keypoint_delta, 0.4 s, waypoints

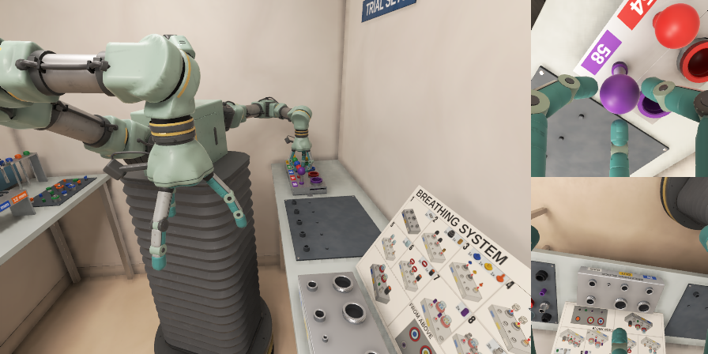R -135 246 383, 0 100 0, 31 0 95, 142, tips 0 -82 147, 71 41 147, -71 41 147. L 144 466 1197, 0 100 0, 32 0 95, 46, tips 0 31 146, 27 -15 146, -27 -15 147. Base. Camera 583, -2 39 92, 100 5 0

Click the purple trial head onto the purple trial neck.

L500480500501500504498500496t500500500i500500500m500500500 B500500500
